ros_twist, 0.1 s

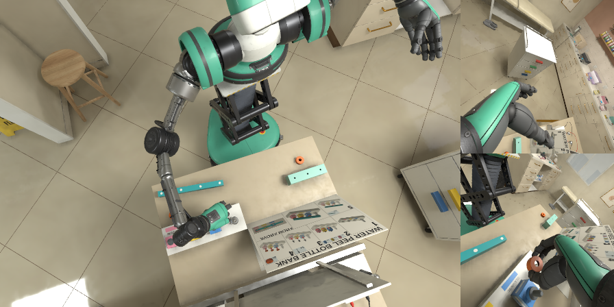R 485 -375 155, 0 1 -100, -12 99 1, 27, tips 15 26 124, 24 68 125, 6 68 125, -10 43 56, -22 41 51. L 384 315 545, 86 -39 -34, -22 -87 44, 96, tips 15 12 123, 21 -106 124, 4 -106 125, -13 -107 122, -28 -104 102. Base. Camera 543 -348 1110, -24 12 -96, 45 89 0

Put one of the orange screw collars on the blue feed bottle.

right_twist: {linear: {x: 0.118, y: -0.113, z: 0.088}, angular: {x: -0.03, y: -0.01, z: 0.00}}
right_gripper: {position: 0.012}
right_thumb: {thumb_x: 0.000, thumb_y: 0.000, thumb_z: 0.000}
right_index: {index_x: 0.000, index_y: 0.000, index_z: 0.000}
right_middle: {middle_x: 0.000, middle_y: 0.000, middle_z: 0.000}
right_ring: {ring_x: 0.000, ring_y: 0.000, ring_z: 0.000}
right_little: {little_x: 0.000, little_y: 0.000, little_z: 0.000}
left_twist: {linear: {x: 0.000, y: 0.000, z: 0.000}, angular: {x: 0.00, y: 0.00, z: 0.00}}
left_gripper: {position: 0.096}
left_thumb: {thumb_x: 0.000, thumb_y: 0.000, thumb_z: 0.000}
left_index: {index_x: 0.000, index_y: 0.000, index_z: 0.000}
left_middle: {middle_x: 0.000, middle_y: 0.000, middle_z: 0.000}
left_ring: {ring_x: 0.000, ring_y: 0.000, ring_z: 0.000}
left_little: {little_x: 0.000, little_y: 0.000, little_z: 0.000}
cmd_vel: {linear: {x: 0.000, y: 0.000}, angular: {z: 0.00}}
